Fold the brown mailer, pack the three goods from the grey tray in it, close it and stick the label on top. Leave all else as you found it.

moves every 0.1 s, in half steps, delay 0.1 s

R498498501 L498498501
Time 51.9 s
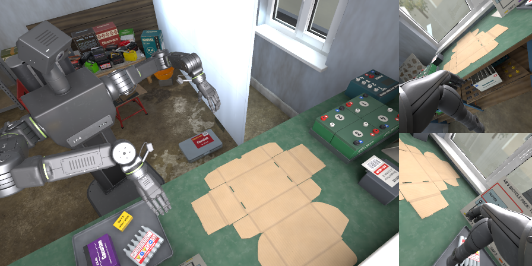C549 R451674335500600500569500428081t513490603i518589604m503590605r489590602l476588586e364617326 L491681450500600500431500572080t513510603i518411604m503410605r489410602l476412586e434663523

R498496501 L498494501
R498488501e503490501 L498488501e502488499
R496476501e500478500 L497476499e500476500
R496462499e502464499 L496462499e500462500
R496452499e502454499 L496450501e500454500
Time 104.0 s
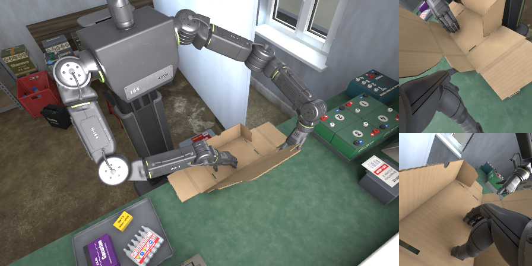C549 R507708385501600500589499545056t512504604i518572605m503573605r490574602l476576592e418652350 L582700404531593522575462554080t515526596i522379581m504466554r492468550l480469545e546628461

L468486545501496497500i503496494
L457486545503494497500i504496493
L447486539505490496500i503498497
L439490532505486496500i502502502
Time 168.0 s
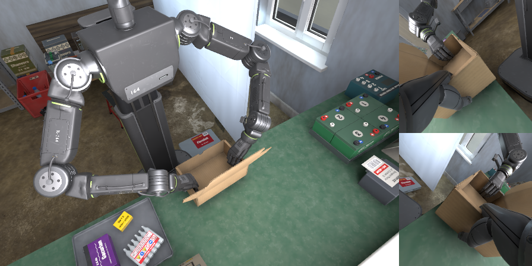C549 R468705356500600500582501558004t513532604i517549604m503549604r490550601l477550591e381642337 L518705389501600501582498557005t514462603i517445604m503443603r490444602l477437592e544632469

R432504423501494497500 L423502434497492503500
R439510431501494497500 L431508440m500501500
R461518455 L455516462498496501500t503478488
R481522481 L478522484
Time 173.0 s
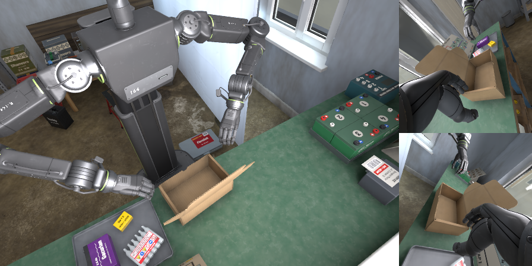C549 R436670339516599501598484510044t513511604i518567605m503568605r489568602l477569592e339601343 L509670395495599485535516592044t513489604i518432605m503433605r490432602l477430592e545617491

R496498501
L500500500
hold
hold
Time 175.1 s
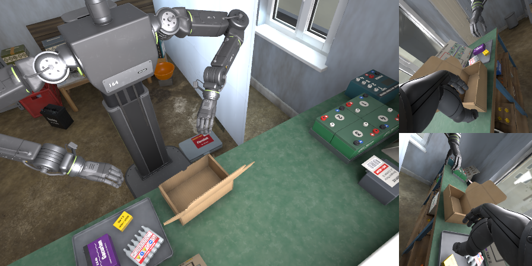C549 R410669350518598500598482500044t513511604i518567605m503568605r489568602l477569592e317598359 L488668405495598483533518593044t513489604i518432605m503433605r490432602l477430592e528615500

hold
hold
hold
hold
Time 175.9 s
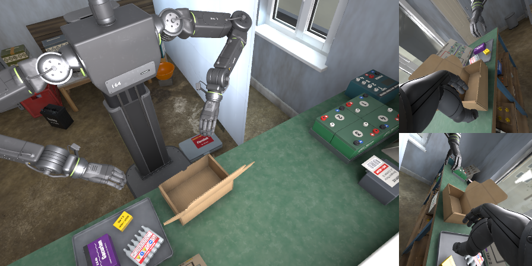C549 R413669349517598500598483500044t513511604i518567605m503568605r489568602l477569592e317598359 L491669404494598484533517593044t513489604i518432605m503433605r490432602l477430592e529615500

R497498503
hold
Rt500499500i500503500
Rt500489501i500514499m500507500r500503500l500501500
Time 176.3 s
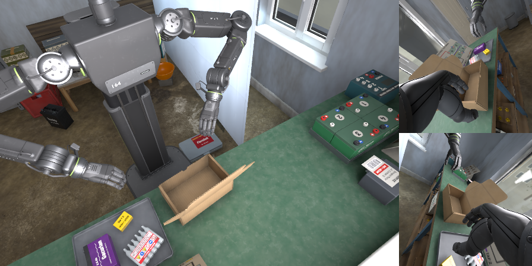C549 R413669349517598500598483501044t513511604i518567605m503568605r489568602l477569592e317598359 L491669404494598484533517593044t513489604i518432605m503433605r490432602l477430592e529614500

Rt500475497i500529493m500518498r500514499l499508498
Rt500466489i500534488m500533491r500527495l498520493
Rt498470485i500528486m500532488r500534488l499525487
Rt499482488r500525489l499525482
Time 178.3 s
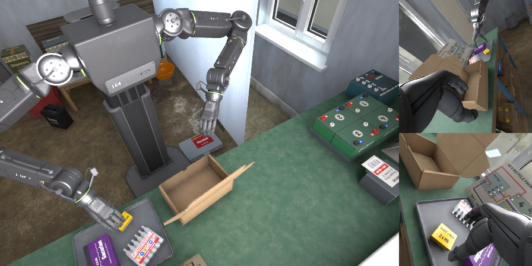C549 R410690326501600500586500449064t513498605i518576606m503575605r489575602l477574592e324614354 L491669404494598484533517593044t513489604i518432605m503433605r490432602l477430592e529614500

Rt500510501i500494500m500496500
Rt500502500i500499500m500499500
Rt500501499
hold
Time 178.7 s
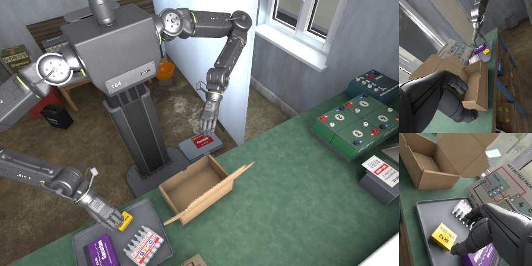C549 R410690327501600500586500449054t513505606i518572606m504572605r489574602l477574592e324614354 L491669404494598484533517593044t513489604i518432605m503433605r490432602l477430592e529614500

Rt500500499m500501500
R498504501t500499500
R499530503500502500500t500510500i500494500m500497500
R499556504500504500500t500501500i500500499m500501500
R499566504t500506500i500498500m500499500
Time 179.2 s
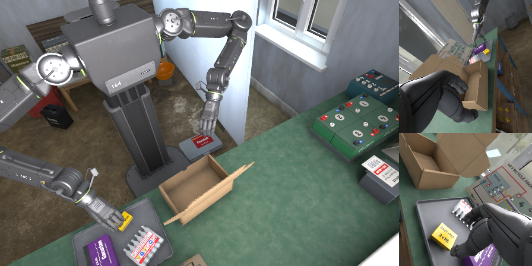C549 R410692326501600500586500449054t513505605i518572606m504572605r489574602l477574592e324615354 L491669404494598484533517593044t513489604i518432605m503433605r490432602l477430592e529614500

R499558503t500497500i500503500m500502500
R499550503
R499544503
R499530503
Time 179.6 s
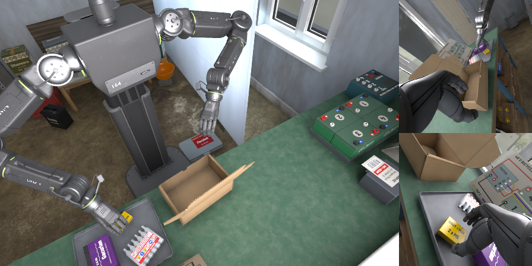C549 R410703327501600500585500448053t513507605i518572605m504573605r489574602l477574592e326622355 L491669404494598484533517593044t513489604i518432605m503433605r490432602l477430592e529614500

R499514503
hold
hold
hold
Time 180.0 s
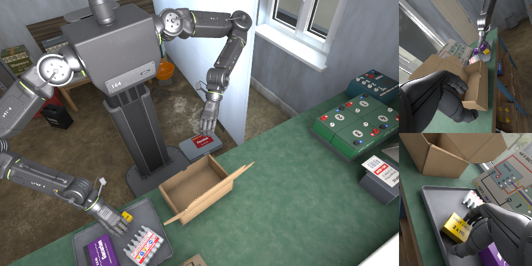C549 R409707327501600500585500448055t513506605i518573605m504573605r489574602l477574592e327624356 L491669404494598484533517593044t513489604i518432605m503433605r490432602l477430592e529614500

hold
hold
R500498500
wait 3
Rt500503500i500495500m500495500r500495500l500496500
Rl500496500
Ri500495500m500495500r500495500l500498499
Rt500503500i500495500m500495500r500495500l499501499
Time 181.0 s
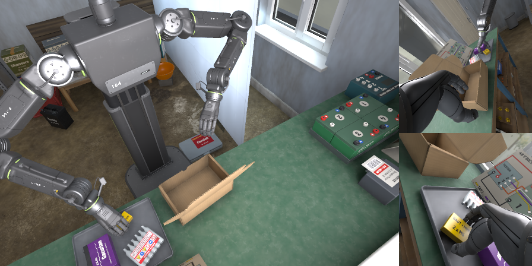C549 R410707327500600500585500448048t513508605i518568605m504569605r489570602l478568593e327624355 L491669404494598484533517593044t513489604i518432605m503433605r490432602l477430592e529614500

Ri500495500m500495500r500495500l499503498
Rt500503500i500495500m500495500r500495500l499504498
Rt500503500i500495500m500495500r500495500l499508498
Rt500504500i500495500m500495500r500495500
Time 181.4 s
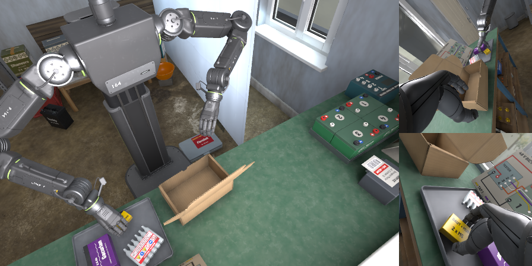C549 R410707327500600500585500448039t513511605i518563605m504563606r489564602l478569593e327624355 L491669404494598484533517593044t513489604i518432605m503433605r490432602l477430592e529614500

Rt500500499i500499500m500494500r500495500
Rt500504499i500498499m500499499r500494500
Rt500513498i500494499m500498499
Rt501521496i500490498m500497498l500499500
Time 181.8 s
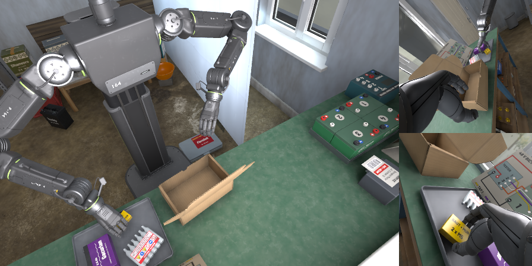C549 R410707327500600500585500448037t513510604i518560605m504560605r489558603l477575592e327624355 L491669404494598484533517593044t513489604i518432605m503433605r490432602l477430592e529614500

R498486501t501522496i499489498m500495499r500496499
R498460501t501522496i499487497m500493498
R503428501500498500500i499486497m500492498
R509404503500492500500
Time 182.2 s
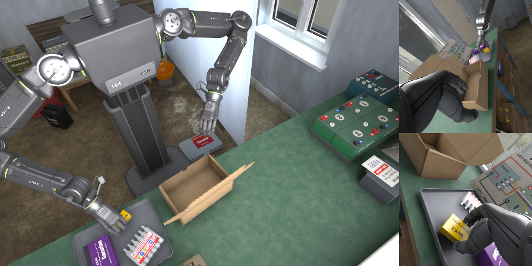C549 R409703327500600500585500448035t513514604i517561606m503561605r489555602l477572593e327623355 L491669404494598484533517593044t513489604i518432605m503433605r490432602l477430592e529614500

R523404506500482500500
R538424509500468500500
R549450510500460500500
R554468511500456500500
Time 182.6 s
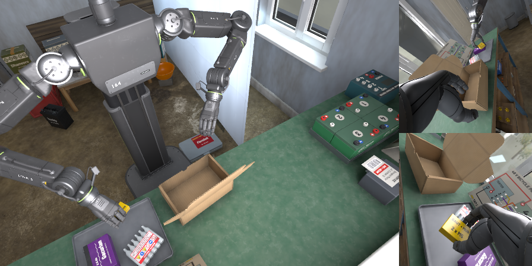C549 R414687328500600500592500460034t513513605i517560606m503560605r489555602l477571593e325615353 L491669404494598484533517593044t513489604i518432605m503433605r490432602l477430592e529614500

R556476512500456500500
R557480514500456500500
R560482517500454500500
R565484520499454498500
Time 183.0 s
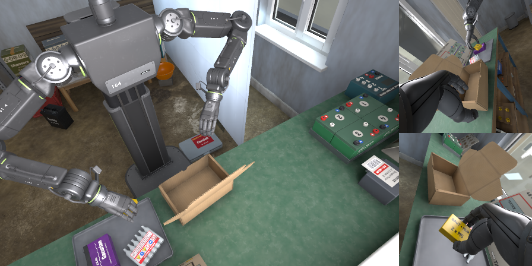C549 R425683330500600500599500487034t513513605i517560606m503560605r489555602l477572593e331618349 L491669404494598484533517593044t513489604i518432605m503433605r490432602l477430592e529614500

R570486522499456498500
R575490527499456498500
R581492533500456500500e583528472
R590496541500456500500t500522495
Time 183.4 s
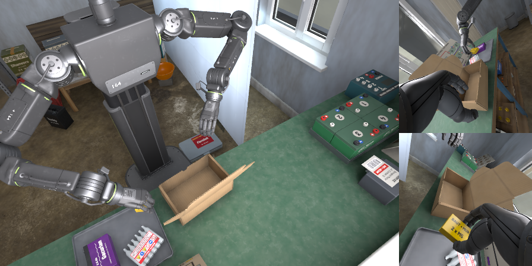C549 R438681334500600500599500515034t513513605i517560606m503560605r489555602l477572593e342624345 L491669404494598484533517593044t513489604i518432605m503433605r490432602l477430592e529614500

R596498546500456500500
R601500550500456500500
R604502552500456500500
R606502551499456498500
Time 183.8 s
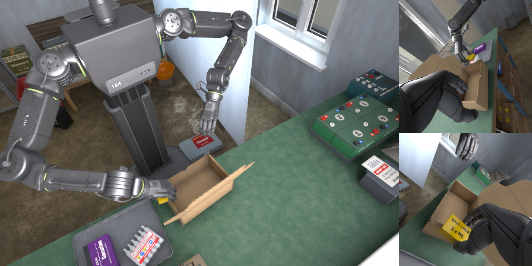C549 R456681342500600500591500542034t513513604i517560606m503560605r489555602l477572592e360629341 L491669404494598484533517593044t513489604i518432605m503433605r490432602l477430592e529614500

R584500543499464498500
R548500527
R516498512497492499500
hold
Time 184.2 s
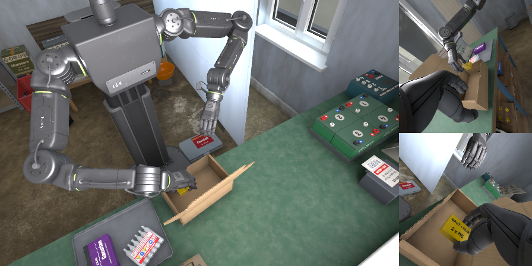C549 R469682348500600500581500559034t513513604i517560606m503560605r489555602l477573592e378632341 L491669404494598484533517593044t513489604i518432605m503433605r490432602l477430592e529614500

hold
hold
hold
R501532496
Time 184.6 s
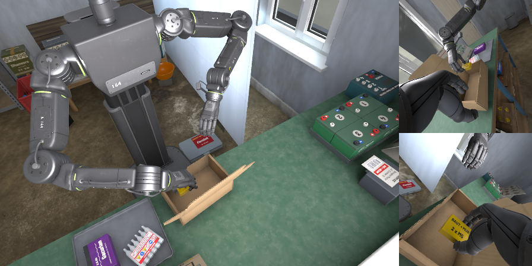C549 R469682348500600499580500559034t513513604i517560606m503560605r489555602l477573592e379632341 L491669404494598484533517593044t513489604i518432605m503433605r490432602l477430592e529614500

R502566493
R500592494
R499596496500500500500e519532521
R498586501
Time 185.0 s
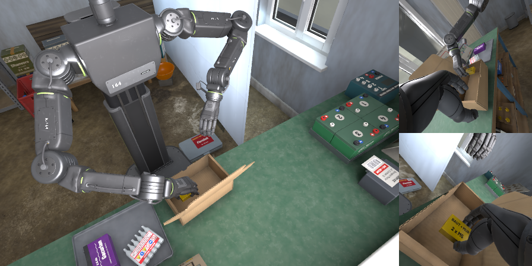C549 R470694347500600500580500559034t513513604i517560606m503560605r489555602l477573592e380636343 L491669404494598484533517593044t513489604i518432605m503433605r490432602l477430592e529614500

R499570503
R498548501
R498532501
R496516501
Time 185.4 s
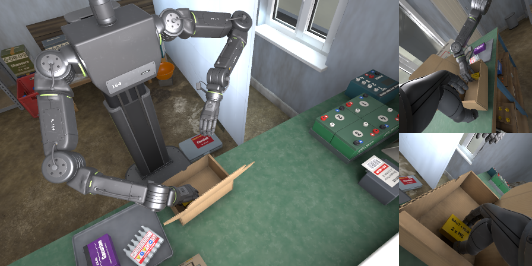C549 R470706347500600500580500559034t513513604i517560606m503560605r489555602l477573592e383641347 L491669404494598484533517593044t513489604i518432605m503433605r490432602l477430592e529614500

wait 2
R498500501t501516497i500490497m500494498
Rt500506499i500496499m500498499r500499500l500501500
Rt500499500i500501500m500501500r500501500
Rt500499500i500502500r500502500
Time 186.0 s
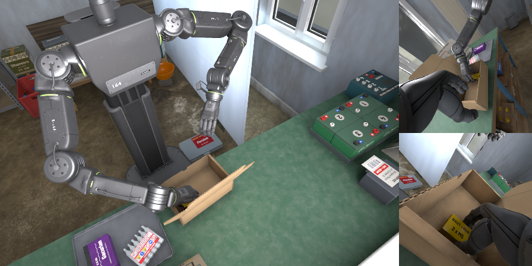C549 R470707347500600500581500559036t512512604i517560605m503561605r489554602l477573592e384642348 L491669404494598484533517593044t513489604i518432605m503433605r490432602l477430592e529614500

Rt500499500i500502500m500502500r500503500l500502499
Rt500498500i500502500m500503500r500503500l500503499
Rt500495500i500506500m500507500r500507500l500506498
Rt500494500i500509500m500508500r500512500l501505498
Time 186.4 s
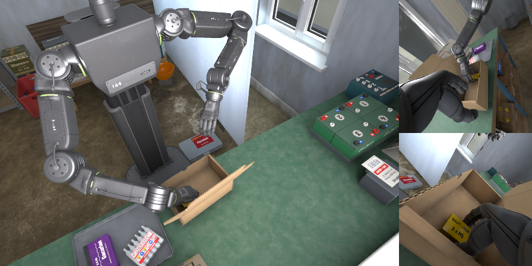C549 R470707347500600500581500559041t513510604i518563605m503564605r489558602l477575592e384642348 L491669404494598484533517593044t513489604i518432605m503433605r490432602l477430592e529614500

Rt500498500i500507500r500513500l500505498
hold
R498496501l500501500
R498480501t500501500l500498501
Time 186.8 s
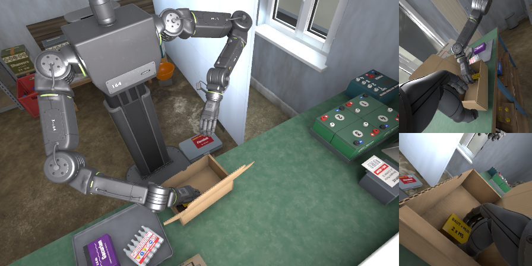C549 R470707347500600500580500559052t513506604i518571605m503571605r489571602l476581590e384642348 L491669404494598484533517593044t513489604i518432605m503433605r490432602l477430592e529614500

R498460501r501500500l500497501
R498440501l500496501
R498426501l500497501
R498414501l500497501
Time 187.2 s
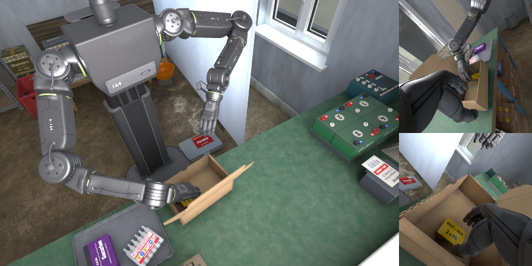C549 R470700347500600499581500559051t512507604i518571605m503571605r490572602l477576591e382640346 L491669404494598484533517593044t513489604i518432605m503433605r490432602l477430592e529614500

R498410501l500497501
R496436501
hold
hold
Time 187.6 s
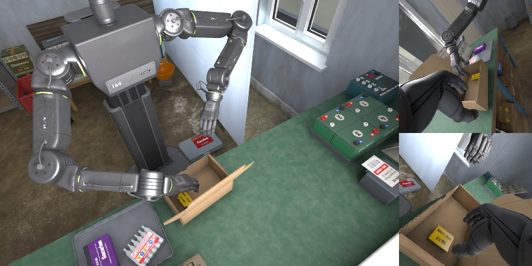C549 R470686347500600499581500559051t512507604i518571605m503571605r490572602l476573592e380635342 L491669404494598484533517593044t513489604i518432605m503433605r490432602l477430592e529614500

hold
hold
R471478488499500498500t500495500i500506500m500506500r500506500l500505498e472482490
R440460477497500497500t500489500i500511500m500512500r500511500l500510496
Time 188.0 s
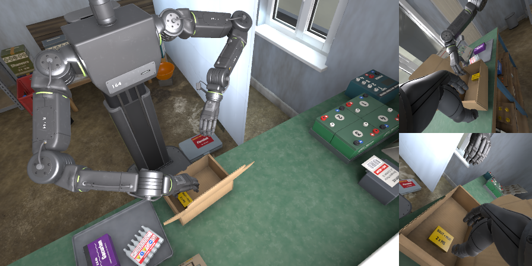C549 R470686347500600500580500559052t512507604i518571606m503571605r490572602l476573592e380634342 L491669404494598484533517593044t513489604i518432605m503433605r490432602l477430592e529614500

R407460462494500495500t500485499i500512500m500516500r500516500l500513495
R390478455492500496500t500483496i500516496m500517497r500515498l500512494
R382490449492502496500t500483494i500517493m500517494r500514495l500513492
R381494447492502494500t499488494r500511495
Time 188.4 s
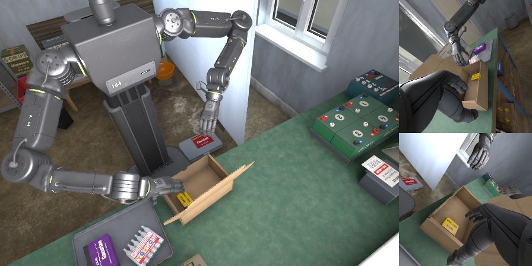C549 R454680340503600495581500559081t512489602i518589604m503591604r490590601l476588585e365629340 L491669404494598484533518593044t513489604i518432605m503433605r490432602l477430592e529614500

R382496442492502494500i500507496r500508496l500506495
R384496437492500494500t500497498l500503497
R388498430492500494500
R393500424492502494500l500501499
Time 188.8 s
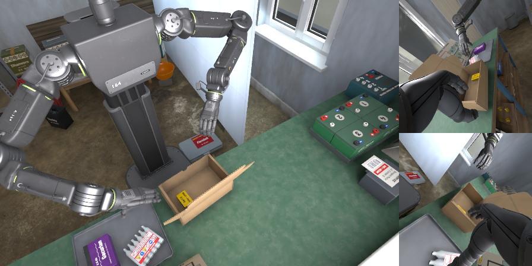C549 R433679329507599490581500558081t512480598i518599598m503599600r490600596l476596579e346624343 L491669404494598484533517593044t513489604i518432605m503433605r490432602l477430592e529614500

R398500421490502495500e448466516
R401500417490502495500e460470512
R403502415490502495500e468476512
R407506416490502495500
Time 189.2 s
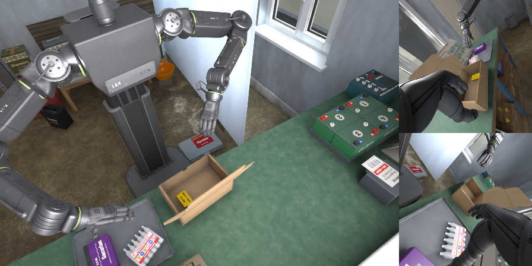C549 R414679314511598485582499558081t512479598i518599598m503599600r490600596l476597579e335618347 L491669404494598484533517593044t513489604i518432605m503433605r490432602l477430592e529614500

R418524425490502495500
R434544443491502497500
R458538467493500498500
R481522487
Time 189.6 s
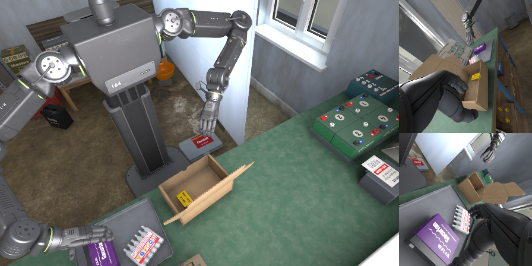C549 R400684301515597479582499557081t512479597i518599598m503599600r490600596l476597579e333617348 L491669404494598484533517593044t513489604i518432605m503433605r490432602l477430592e529614500

R495506497498500501500
R501500502
hold
hold
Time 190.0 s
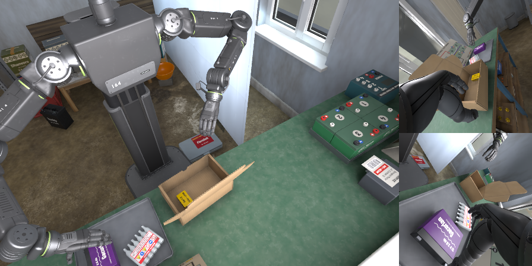C549 R399686299515597478582500557081t512479597i518599598m503599600r490600596l476597579e333618348 L491669404494598484533517593044t513489604i518432605m503433605r490432602l477430592e529614500

hold
R499534503
R499568503
R501580502
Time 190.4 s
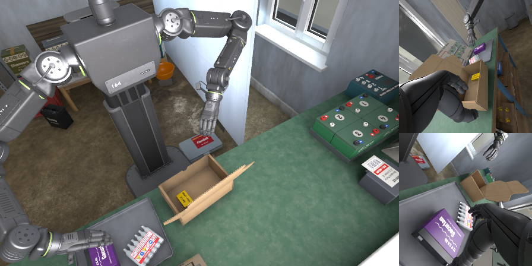C549 R399689299515597479582500557081t512479597i518599598m503599600r490600596l476597579e333619348 L491669404494598484533517593044t513489604i518432605m503433605r490432602l477430592e529614500

R501568502
R501556502
R499548503
R499532503
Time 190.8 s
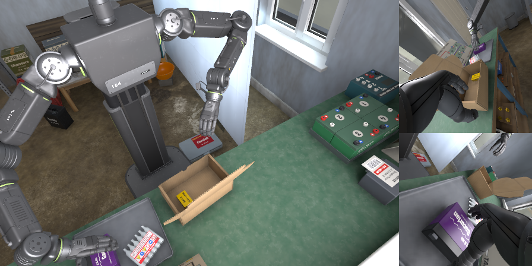C549 R399702299515597479582500557081t512479597i518599598m503599600r490600596l476597579e338626349 L491669404494598484533517593044t513489604i518432605m503433605r490432602l477430592e529614500

hold
hold
hold
Rt501502501i500497502m500497502r500497502l500498502
Rt501505502i500495503m500495503r500495503l500496504
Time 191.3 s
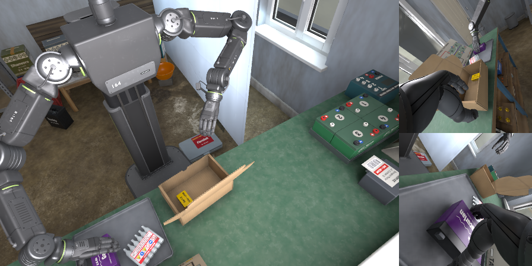C549 R399705299515597478582500557081t512479598i518599598m503599600r490600596l476597579e340629349 L491669404494598484533517593044t513489604i518432605m503433605r490432602l477430592e529614500

Ri500494503m500495503r500495503
Rt500503502i500494503m500495503r500495503l500496503
Ri501500500m500495503r500495503l500495504
Rt500501501i500501499m500495502r500495502l500493505
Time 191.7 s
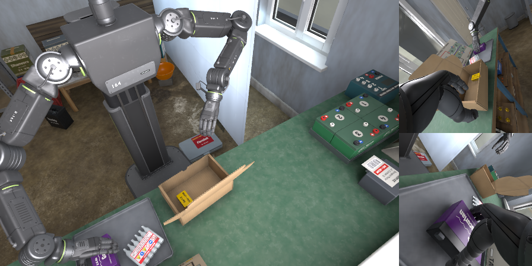C549 R399705300515597478582500557081t513484600i518594602m503593604r490594600l476592583e340629349 L491669404494598484533517593044t513489604i518432605m503433605r490432602l477430592e529614500

Rt500503501m500494501r500495501l500495503
Rt500504502m500495500r500495501l500497502
Rt500504502i500502499m500499500r500494500
Rt500503502r500499500
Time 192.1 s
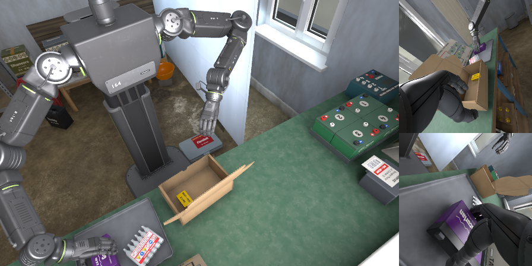C549 R399705299515597478582500557081t513487602i518595600m503588605r490588602l476586587e340629349 L491669404494598484533517593044t513489604i518432605m503433605r490432602l477430592e529614500

Rt500503501i500502499l501498501
Rm500499500l500499501
Rt500512503i500495502m500495501r500498501l500501500
Rt500523503i500489504m500491501r500496501
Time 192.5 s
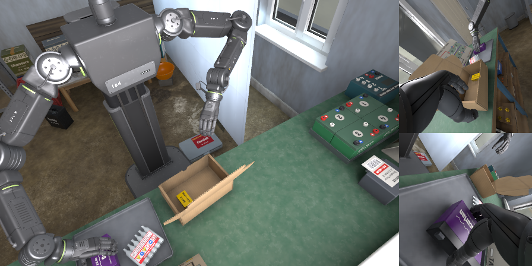C549 R399705299515597478582500557081t513490603i518597599m503589605r490588602l476585588e340629349 L491669404494598484533517593044t513489604i518432605m503433605r490432602l477430592e529614500

R501494502t501532502i499484505m500488501r500494501
R501472502m500486501r500492502e490480495
R501442504t500532502i500484505m501481500r500491502l500498501
R509406510l500497502
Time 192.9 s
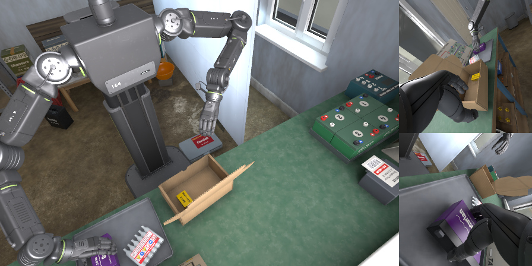C549 R399703299515597478582500557081t515496605i517592602m503588605r489588602l476586587e340628349 L491669404494599484533517593044t513489604i518432605m503433605r490432602l477430592e529614500

R520384523t497532501r501493501
R544400547t496534501m501483500
R570430571
R587456584502498499500
